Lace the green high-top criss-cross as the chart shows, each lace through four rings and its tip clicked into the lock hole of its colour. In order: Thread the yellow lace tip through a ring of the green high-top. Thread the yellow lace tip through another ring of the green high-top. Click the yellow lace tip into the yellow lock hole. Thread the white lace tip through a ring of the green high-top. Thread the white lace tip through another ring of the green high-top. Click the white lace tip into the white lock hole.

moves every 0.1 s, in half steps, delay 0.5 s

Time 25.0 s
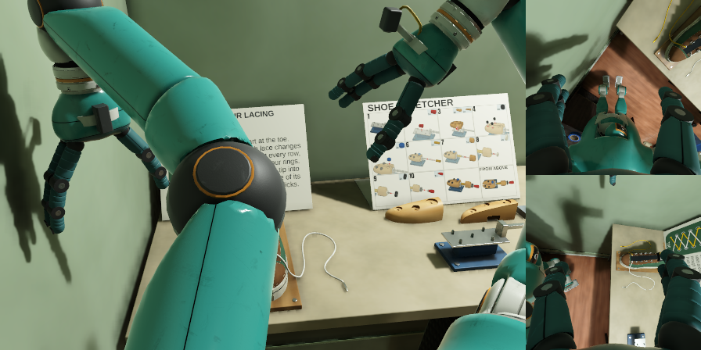C526 R530547392432573505485479597126t500425646i512574647m488574647e613564394 L447564373500600500575500566126t500575645i512426647m488426647e491540324

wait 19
R502494498 L500492498
R504478496e502482498 L502476498e502478496
R504460496502500502500e506462494 L504456496502500502500e504460492
R504446496e510448488 L504444496e502450490
R504444496502500502500e512440482 L502442496502500502500e492450490
R502450498e516444480 L500448498e492454490
R502462500e516452482 L500460500e492462492
R500462500e518448478 L500462500e490460490
R498464502e522444472 L498466502e484460488
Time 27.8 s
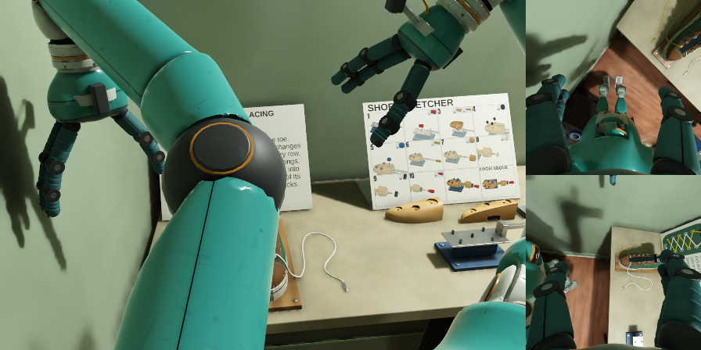C526 R531538391431572506485478596126t500425646i512574647m488574647e614557393 L448555372499600501575500566126t500575645i512426647m488426647e491532322

R496476506498502498500e524446470 L496482504498500498500e478468490
R492494510496502498500e522458474 L492502508498500496500e476482492
R492506508498500498500e510482488 L494514508498500496500
R496508506498500498500
L500502502
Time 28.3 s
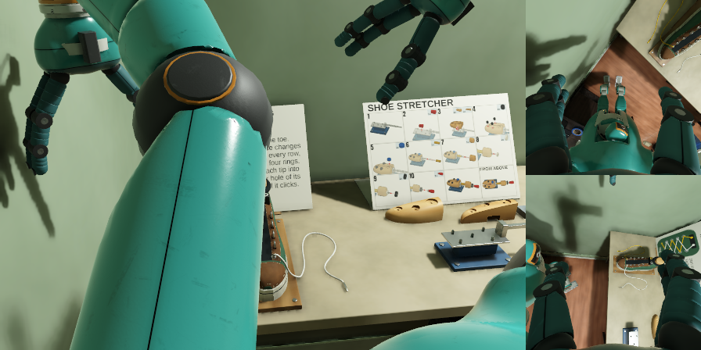C526 R531526390430571506485477596126t500425646i512574647m488574647e619541386 L448542372498600502575500566126t500575645i512426647m488426647e488520319

L502488498
hold
B501498499
R500500500 B503494496
B505488491
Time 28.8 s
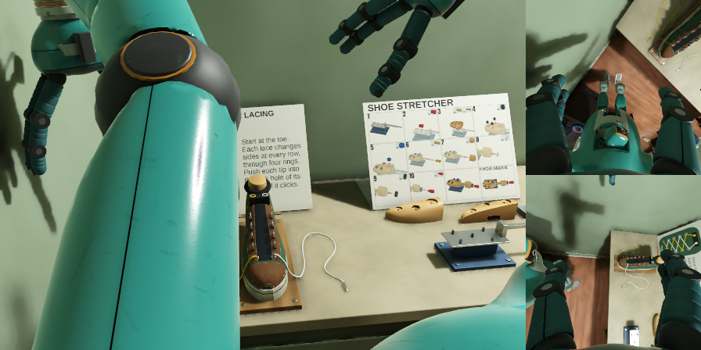C526 R529526392432573505485480597126t500425646i512574647m488574647e622536383 L447543374501600500575499566126t500575645i512426647m488426647e484518319

B508481487
B510476483
B511472480
B513469478
B514466477
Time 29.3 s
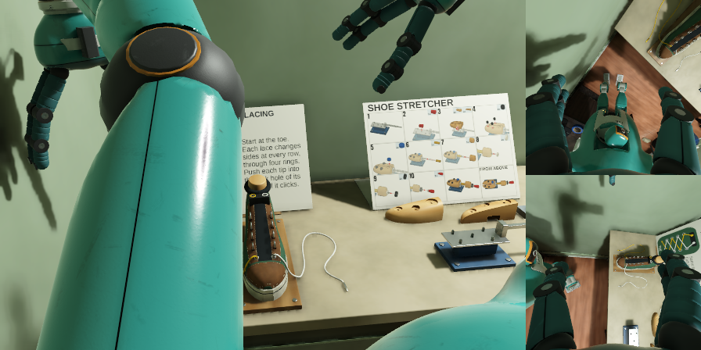C526 R532526394432573506486479597126t500425646i512574647m488574647e625536384 L449543377501600501576499565126t500575645i512426647m488426647e486518322

B514465476
B514466476
B513468477
B512470478
B511473481
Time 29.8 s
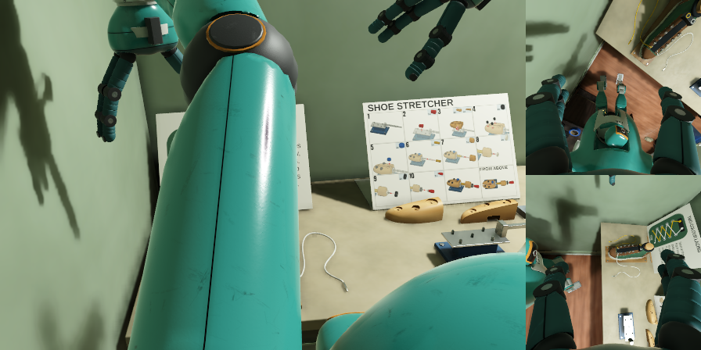C526 R549526409432573511494479598126t500425646i512574647m488574647e640536392 L465543398501600500580499559126t500575645i512426647m488426647e497518341

B510478484
B507483488
B505489492
hold
hold
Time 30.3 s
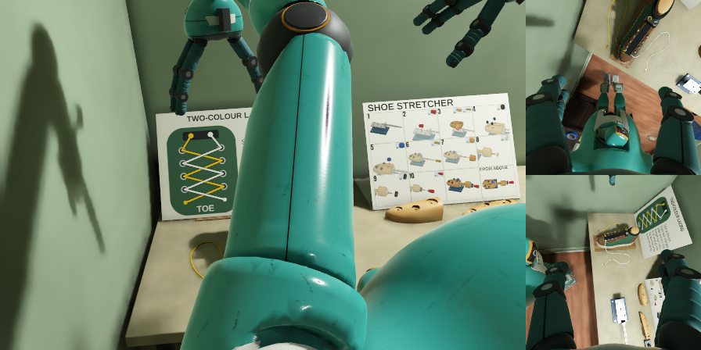C526 R569526425434573517502479598126t500425646i512574647m488574647e658536399 L484543421500600500585500552126t500575645i512426647m488426647e511518360

hold
hold
hold
hold
L496502502
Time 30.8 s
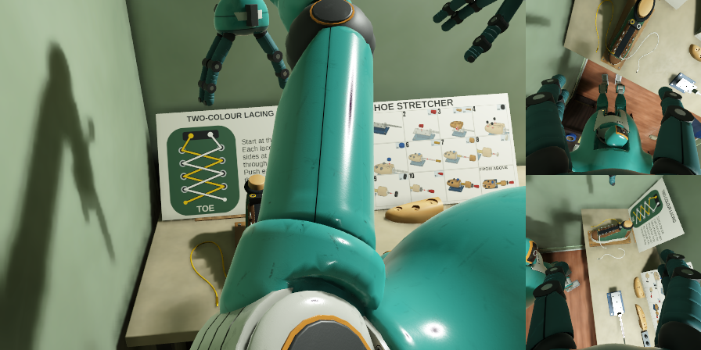C526 R575526429434573519505479598126t500425646i512574647m488574647e663536401 L490543427500600500587500550126t500575645i512426647m488426647e516518366

L488506510504504504500
L474514526510508510500
L459520541514514518500
L445526553516518524500
L435530563517524530500e488534520
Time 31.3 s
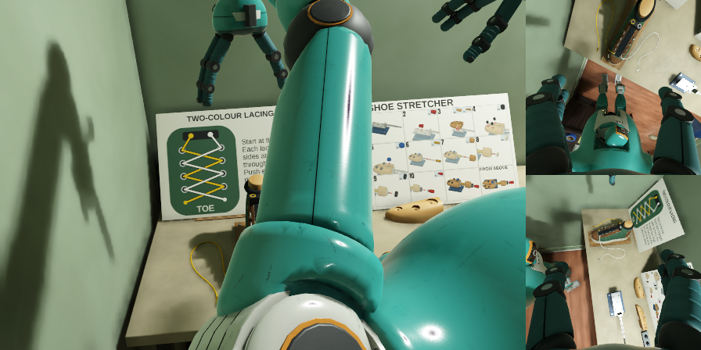C526 R575526429434573519505479598126t500425646i512574647m488574647e663536401 L489543427500600500587499550126t500575645i512426647m488426647e515518366

L425530571519530536500e490542522
L419526579519534544500e488546522
L417522585519538550500e490550522
L419516587517542556500e494552518
L427514587513544562500e494556518
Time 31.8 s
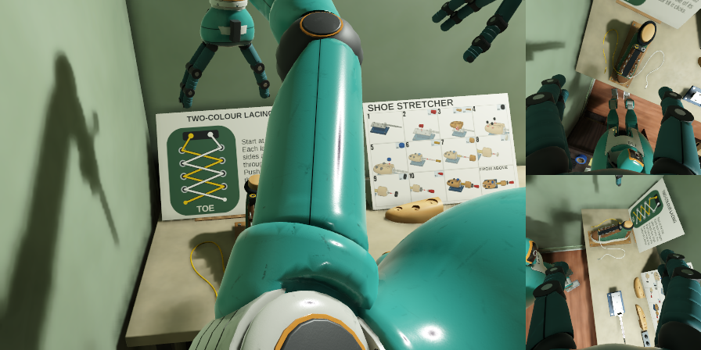C526 R575526429434573519505479598126t500425646i512574647m488574647e663536401 L476549440483598514592510537126t500575645i512426647m488426647e512524369

L441504585509546566500e496556516
L455504581505546566500e496560514
L469502577503544566500e496558512
L485498574501542564500e498554508
L499500566501538560500e500552508
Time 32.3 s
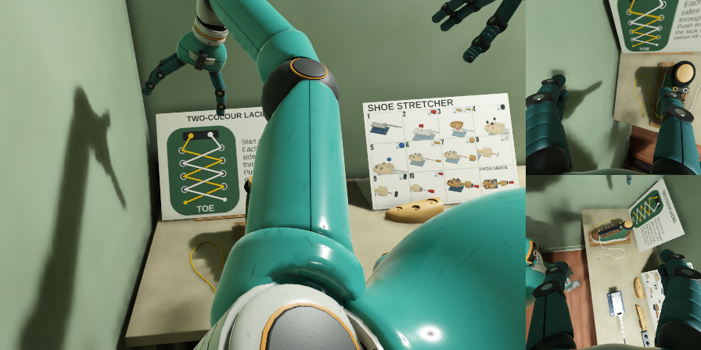C526 R574525429434573519505479598126t500425646i512574647m488574647e663536401 L454554463450577541585551507126t500575645i512426647m488426647e508537375

L509504556499534554500e500550506
L515498546499528546500
L517504534499522538500
L514504524500518528500
L510502516500512518500
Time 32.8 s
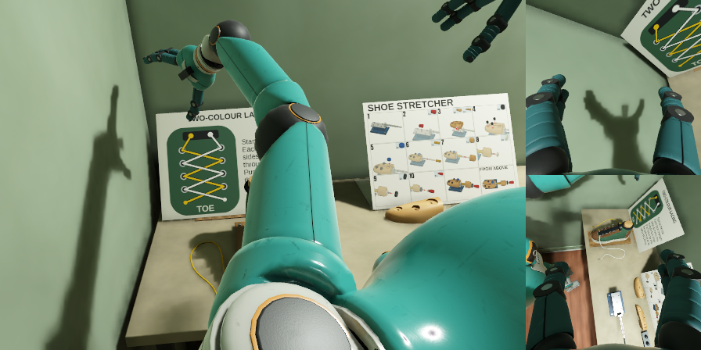C526 R574526429434573519505479598126t500425646i512574647m488574647e663536401 L446554484436540565539590482126t500575645i512426647m488426647e506552378

L506502508
hold
hold
hold
hold
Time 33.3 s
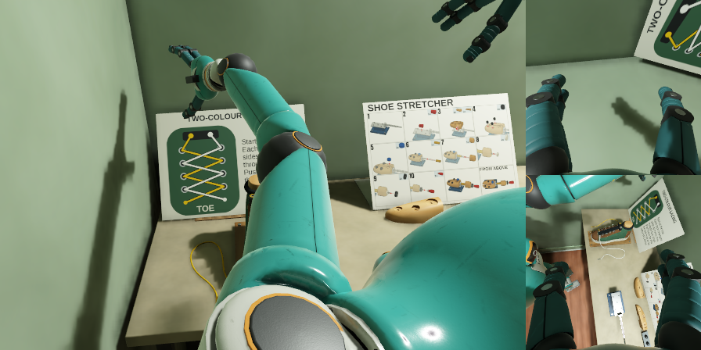C526 R575526429434573519505479598126t500425646i512574647m488574647e663536401 L450553493440521577504597477126t500575645i512426647m488426647e506559378

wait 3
L498498500502500502500
L492492498504500504500
L480482496508498508500
L470466493514496512500
L460454491518496518500
L456442487522496524500
L458432483523498530500
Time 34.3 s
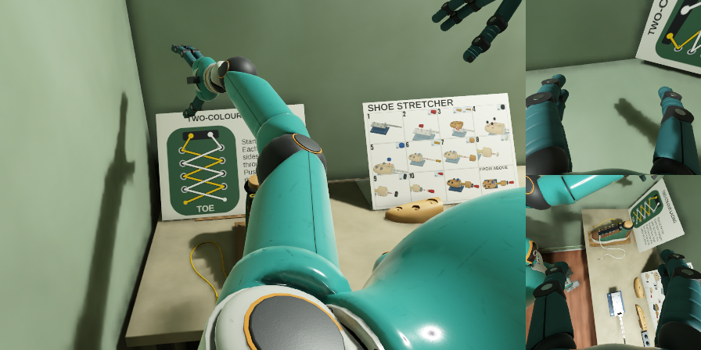C526 R575526429434573519505479598126t500425646i512574647m488574647e663536401 L450553494440519578502598478126t500575645i512426647m488426647e506559378

L464424481525502536500
L476422480525508540500
L494426482521514544500
L514432484517520548500e482532498
L532448487509526548500e482534496
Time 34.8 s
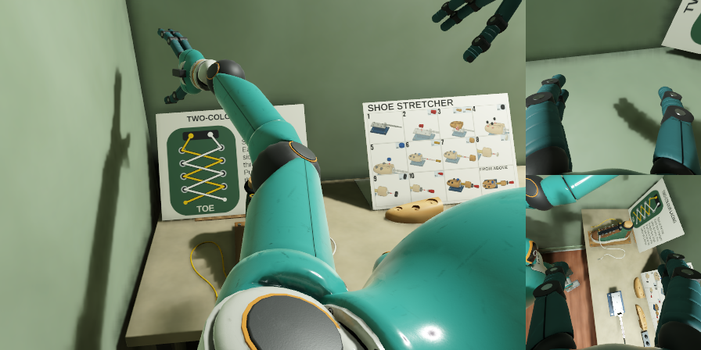C526 R574526429434573519505479598126t500425646i512574647m488574647e663536401 L440541491436496577486599493126t500575645i512426647m488426647e502563379

L550474493497530548500e478540494
L562498497487532548500e474542492
L566530503477534544500e474546490
L566558505465534539500e474544490
L562586503455530535500e476544488
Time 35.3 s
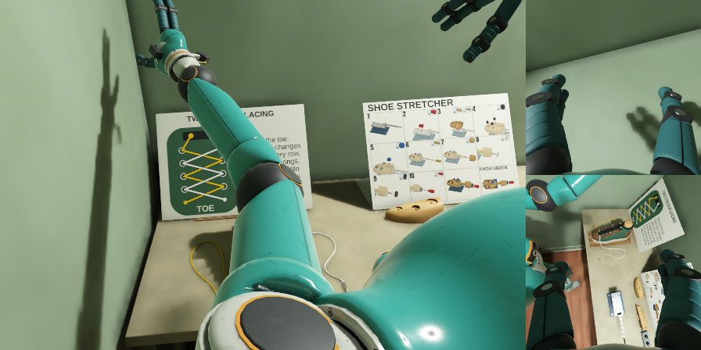C526 R574526429434573519505479598126t500425646i512574647m488574647e663536401 L438520486456458579449584516126t500575645i512426647m488426647e497571378

L550604495450522529500e478542486
L536620489444516523500e478540484
L522628480440508517500e478538484
L508628470440500513500e482536484
L499620462444494511500e484532484
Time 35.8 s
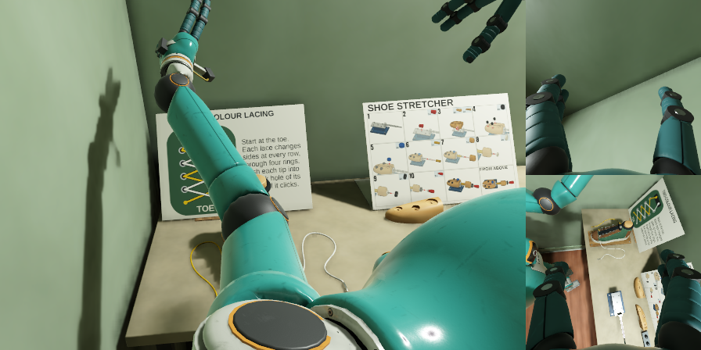C526 R574526429434573519505479598126t500425646i512574647m488574647e663536401 L456527487499468595425562521126t500575645i512426647m488426647e491583375

L491608456448490509500e486530486
L487594452452486507500e488526488
L485580454458482505500e490522488
L485562456466482503500e492518488
L487552462474486502500e494514490
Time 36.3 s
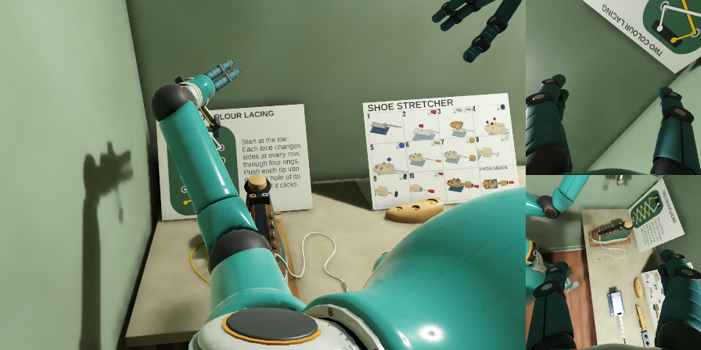C526 R574526429434573519505479598126t500425646i512574647m488574647e663536401 L463562481509522597415553496126t500575645i512426647m488426647e486594370

L490538472480488502500e494512492
L494522482488492502500
L496512490494496502500
hold
hold
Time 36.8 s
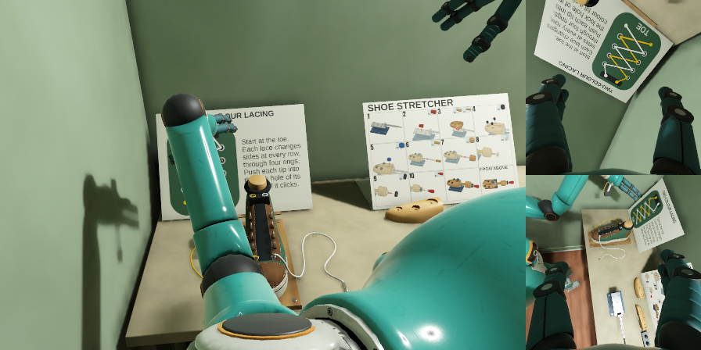C526 R575525429434573519505479598126t500425646i512574647m488574647e663536401 L459585468493558581416540464126t500575645i512426647m488426647e484601367

hold
hold
R496500498498498502500
R488502496496496506500
R478504492496492510500
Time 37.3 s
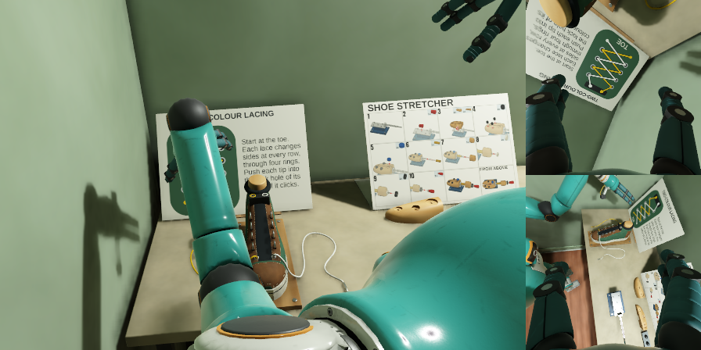C526 R575525429434573519505479598126t500425646i512574647m488574647e663536401 L458590464488564576417536457126t500575645i512426647m488426647e484602366

R470502488494488514500
R462500485490486518500
R456498481486484524500
R450496477482482528500
R448492475479480532500
R446484473475482538500
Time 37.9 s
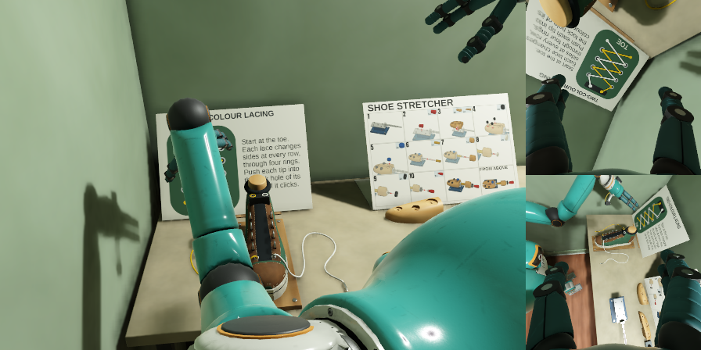C526 R570526427428568512500483599126t500425646i512574647m488574647e663537403 L458590465488564576417536457126t500575645i512426647m488426647e484602366

R446478475471484540500e496536522
R448472479467486541500e496532518
R452468485463490545500e490536522
R456466497459494545500e490544524
R462464509455498543500e488544524
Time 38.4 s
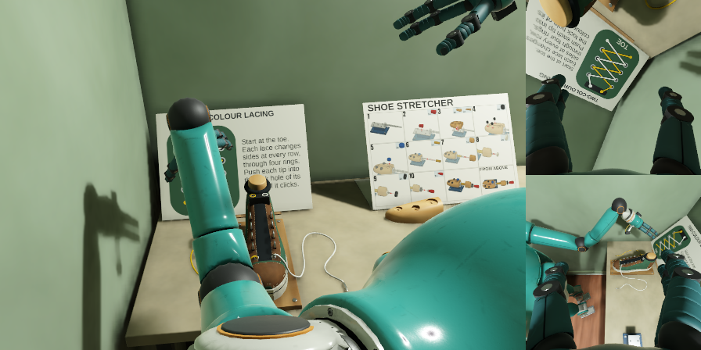C526 R556523420412546488486499599126t500425646i512574647m488574647e662543407 L458590465488564576417536457126t500575645i512426647m488426647e484602366

R464470523449502541500e488542522
R467478537445508539500e488546520
R469492553441514533500e486548520
R469508563442518527500e482546520
R469528571440520519500e482544518
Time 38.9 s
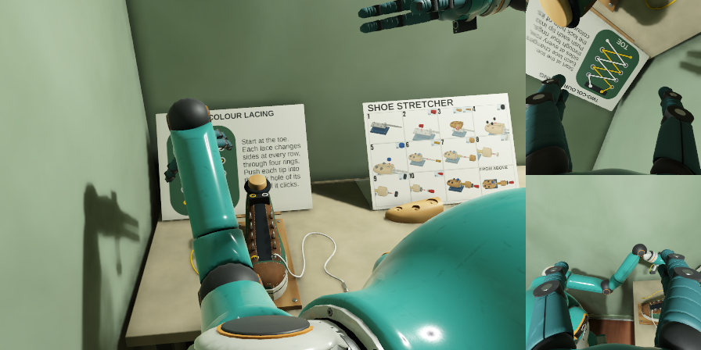C526 R543513417404499473474526593126t500425646i512574647m488574647e659553413 L458590465488564576417536457126t500575645i512426647m488426647e484602366

R469552573438522509500
R467574569438524501500
R465592563438524495500e478544514
R465608551442522487500e478540512
R467624535444520479500e478536510
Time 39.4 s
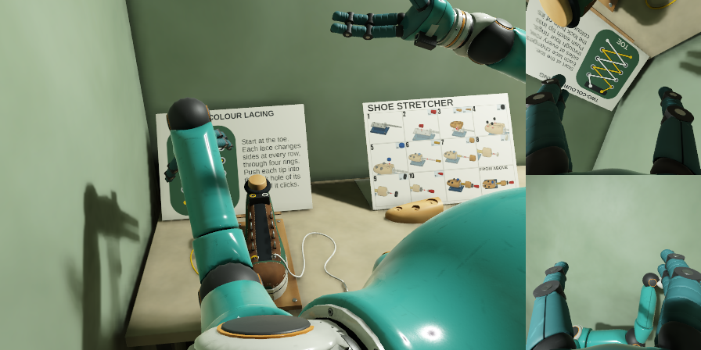C526 R534513433407462497472565571126t500425646i512574647m488574647e654565418 L458590465488564576417536457126t500575645i512426647m488426647e484602366

R472632518448516473500e480534510
R478632502455514469500e480530508
R482630490459510467500e480526508
R488622478463506467500e480522506
R495616470467504465500e482522504
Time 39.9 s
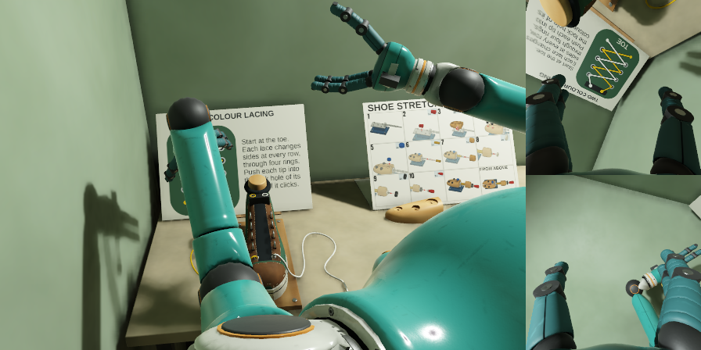C526 R524540449409480535489595528126t500425646i512574647m488574647e648577422 L458590465488564576417536457126t500575645i512426647m488426647e484602366

R499598464473502468500e482518504
R501586462476500472500e484516504
R505574464480498474500e486514504
R507556470486498478500e490510504
R504542476490498484500e492508502
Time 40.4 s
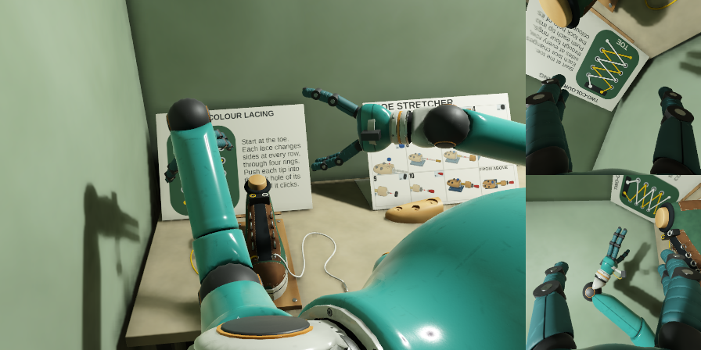C526 R520577445412523542520597490126t500425646i512574647m488574647e643586423 L458590465488564576417536457126t500575645i512426647m488426647e484602366

R504528484492498490500e496506502
R502514492
R500504498498500498500
hold
hold
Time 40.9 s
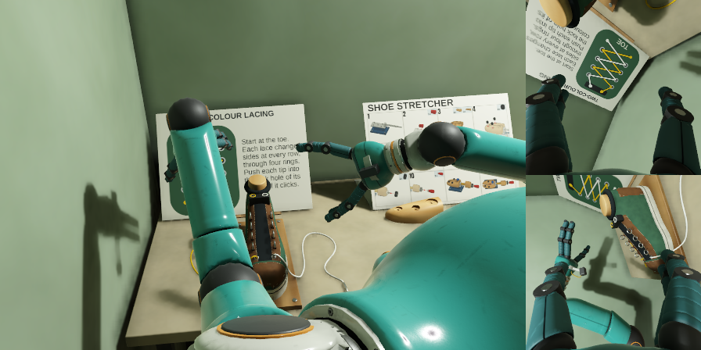C526 R521596435419547535541588475126t500425646i512574647m488574647e639590424 L458590465488564576417536457126t500575645i512426647m488426647e484602366

hold
L500500500
L502492500500500498500
L504478500504500498500e480492498
L508466496506500498500e462492493
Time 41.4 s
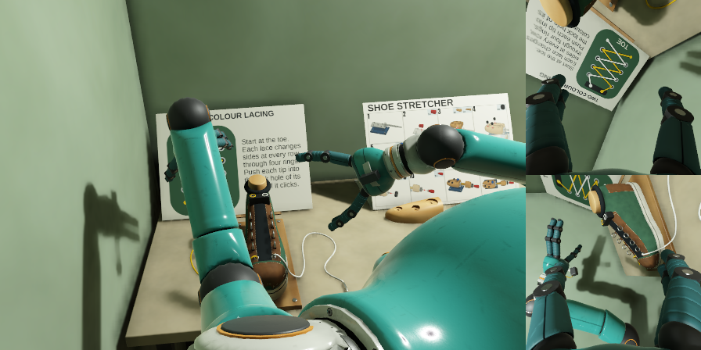C526 R521598434420550534543586473126t500425646i512574647m488574647e639590424 L458590465488564576417536457126t500575645i512426647m488426647e484602366

L514462492506502496500e450488491
L522464488502504494500e440484489
L526470484500504492500e430478485
L530488477494502492500e426476479
L531510467486502492500e426472475
L525530460480500492500e428472471
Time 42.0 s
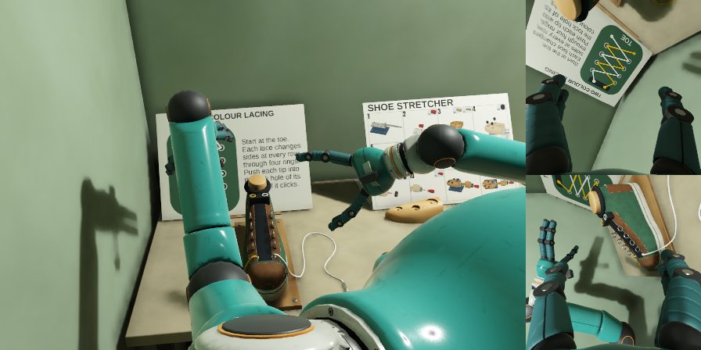C526 R521598434421550534543586473126t500425646i512574647m488574647e639590424 L460583464490561578418539458126t500575645i512426647m488426647e477600365

L517546454476498492500e433472469
L509554452474496492500e441474469
L503554452476494494500e450476471
L499546458478494494500e462480475
L496532472484496496500e476486484
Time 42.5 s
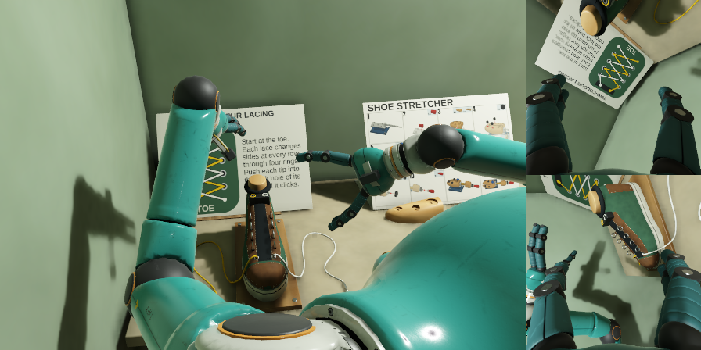C526 R521597434420550534543586473126t500425646i512574647m488574647e639590424 L468582456494568573420541456126t500575645i512426647m488426647e457593359

L496516486492498498500e490492494
hold
hold
hold
R500504496t500507500i500493500m500493500 L502506498498500500500t500492500i500508500m500508500
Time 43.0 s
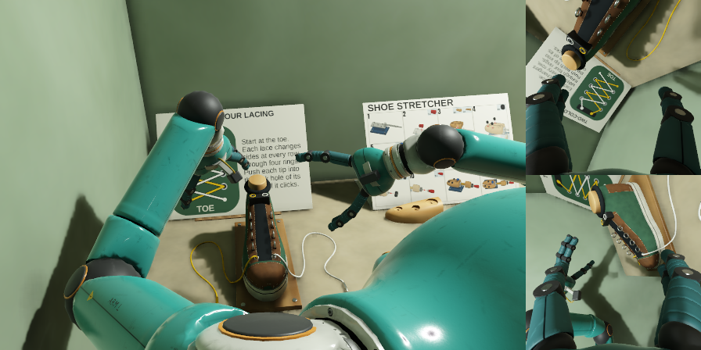C526 R521597434420550534543586473126t500425646i512574647m488574647e639590424 L468595444495581558425535444126t500575645i512426647m488426647e445588352

R500510492t500512500i500488500m500488500 L502516496494500500500t500488500i500512500m500512500
R500516486t500511500i500489500m500489500 L502530492488500500500t500489500i500511500m500511500
R500522482t500509499i500490499m500490499 L502538490484500498500t500491499i500511499m500511499
R500526480t500507500i500489500m500489500 L502546490480500498500t500493500i500511500m500511500
R500528478t500506500i500489500m500489500 L502548488480500498500t500494500i500511500m500511500
R498528478t500506500i500488500m500488500 L502548488480500498500t500494500i500512500m500512500
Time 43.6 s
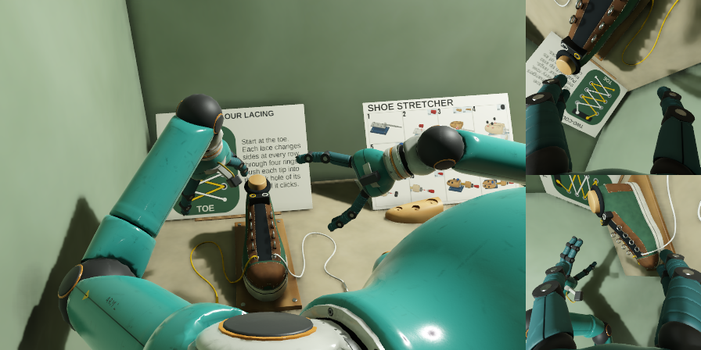C526 R521599433421550534543586473118t500431646i512567647m488567647e639591424 L468598443495583555425534443118t500568646i512433647m488433647e445588352

R498526476t500507500i500489498m500489498 L502548488480500498500t500493500i500512497m500512497
R498526478500498500500t500507500i500489493m500489493e496536484 L504546488480500500500t500493500i500512493m500512493
R498526480t500508500i500488487m500488487e479598450 L502544488482500500500t500492500i500513486m500513486
R498524480t500508498i500488486m500488486e452654407 L502546490482500498500t500491498i500512487m500512487
R498526482t500509494i500489490m500489490e434658381 L500548488480498498500t500491494i500510491m500510491
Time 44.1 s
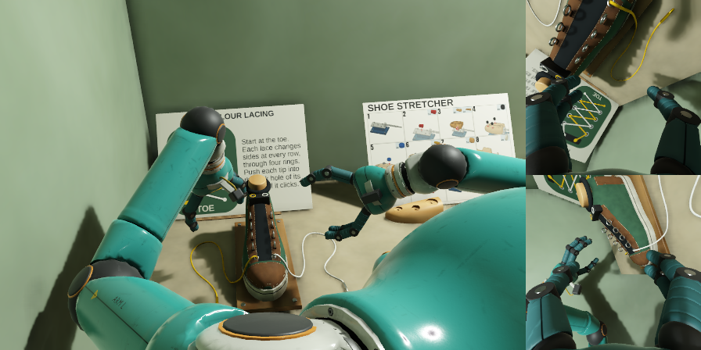C526 R521606428420550534543586473090t500444646i512550647m488550647e638597421 L469610440497592540426524437089t500556646i512450647m488450647e447590354

R498526488t500509491i500489496m500489496e456598409 L500542486484498500500t500491490i500509496m500509496
R498524492t500510488i500490499m500490499e491532462 L500536488488500500500t500490487i500502499m500502499
R498520494t500511489i500488500m500488500e510500492 L498532490488500500500t500489489i500504500m500504500
R496520496t500510493i500489500m500489500e514494500 L498530490488500498500t500491493
R496518498t500508497i500494500m500494500e512492504 L496526490490500498500t500493497
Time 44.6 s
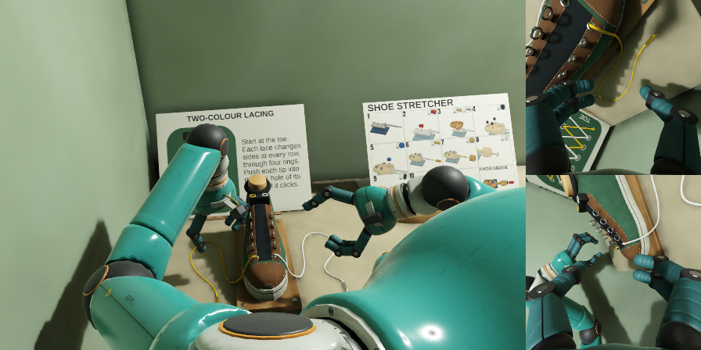C526 R521613422420550533543586474058t500456644i512531632m488531632e629625403 L470624437498598522427513433057t500544644i512470632m488470632e451592356

R496518500t500506499i500496500m500496500e512492504 L496528488492500500500t500496501i500501500m500501500
R494520502t500505500e510492504 L496528488492500500500t500503503i500503499m500503499
R494518502t500507500e510492504 L496524490490500500500t500497500i500500499m500500499
R496518502t500507500e506498500 L496526488490500500500t500497499
R496516502t500507500e504502496 L496524490492500498500i500499500m500499500
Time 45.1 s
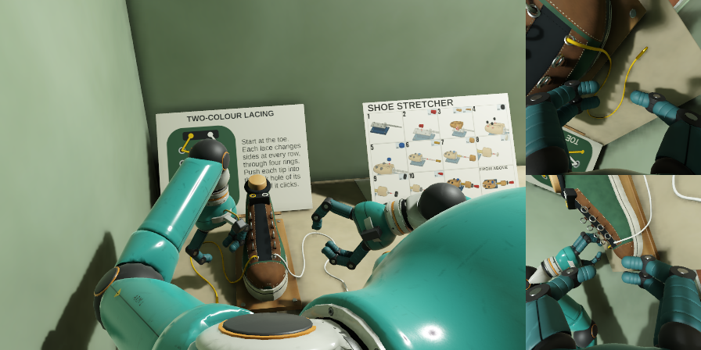C526 R520619421420550534543586474028t500471630i512516631m488516631e630628398 L469633433499599511427507432036t500529629i512476631m488476631e453594356

R496512500t500506500 L496520492494500498500
R498508500t500501499i500498499m500498499 L498512496496500500500
Rt500501500i500500499m500500499
R500502500t500501500
Rt500502500i500501500m500501500 L500500500
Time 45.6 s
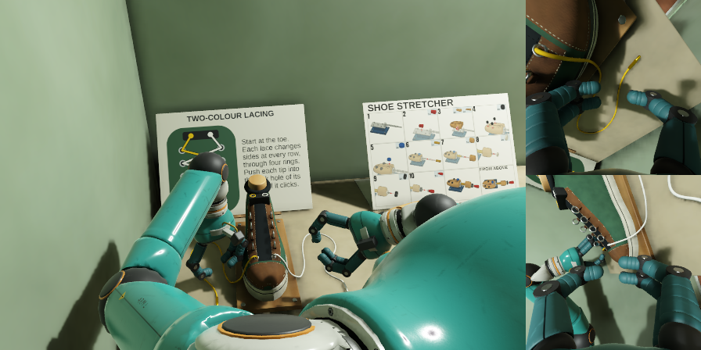C526 R519624421420550534543586474017t500481630i512514631m488514631e632627399 L468640430500600502427501432032t500526630i512476630m488476630e454596356

hold
hold
hold
L498504496500496500500
L496510490500490500500
L492518484498484500500
